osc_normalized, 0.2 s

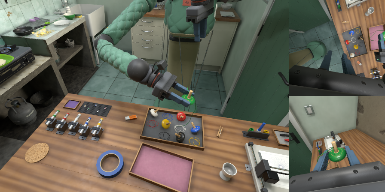R 939 -51 296, 31 91 -29, 95 -30 7, 48. L 704 -16 430, 1 21 -98, 80 -59 -12, 30. Camera 1385 -135 692, -74 -12 -67, -16 99 -1

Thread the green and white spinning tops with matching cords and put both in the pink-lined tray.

[0.101, -0.086, -0.071, -0.122, 0.117, -0.150, 0.30, -0.002, -0.001, 0.001, 0.000, 0.000, 0.000, 0.45]
